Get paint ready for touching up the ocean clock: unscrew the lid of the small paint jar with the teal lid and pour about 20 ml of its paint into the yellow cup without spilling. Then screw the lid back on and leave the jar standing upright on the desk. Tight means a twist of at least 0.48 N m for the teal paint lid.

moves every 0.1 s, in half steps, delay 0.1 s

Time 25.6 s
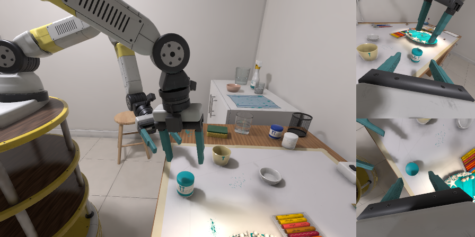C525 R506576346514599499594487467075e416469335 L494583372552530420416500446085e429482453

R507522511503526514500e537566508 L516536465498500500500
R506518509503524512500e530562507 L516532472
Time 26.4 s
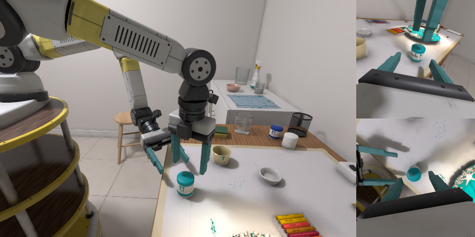C525 R509582349500600500583500444075e425488336 L500594363552529419416500446085e435496446

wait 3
R496496501 L496496501
hold
hold
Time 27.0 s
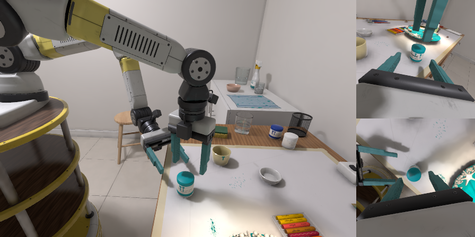C525 R509582349500600500583500444075e425487336 L500594363552529419416500446085e435496446

hold
R490516500e504516493 L506510484
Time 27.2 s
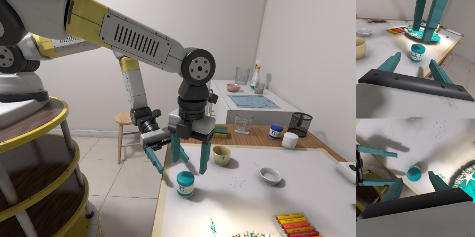C525 R509582349500600500583500444075e425487336 L500594363552529420416500446085e435496446

R486534501e502522483 L514522466
R487544499e505526488 L519530452
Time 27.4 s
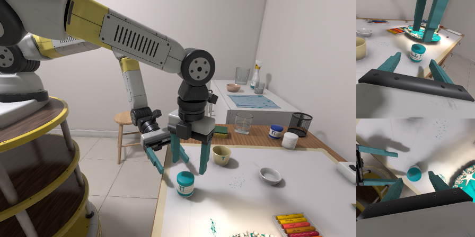C525 R508583349500600500583500444075e425488335 L500595362552529420416500446085e435497445

R492542500e507528496 L522528447
R496534501 L525522451
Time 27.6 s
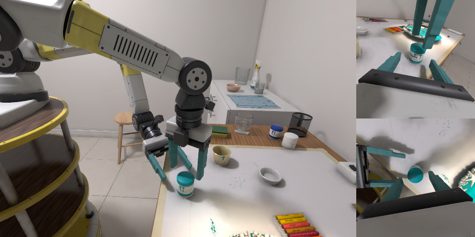C525 R507588349500600500583500444075e425490334 L503598356552529419416500446085e436501441

R496524501 L525514457
R498510500 L519508467
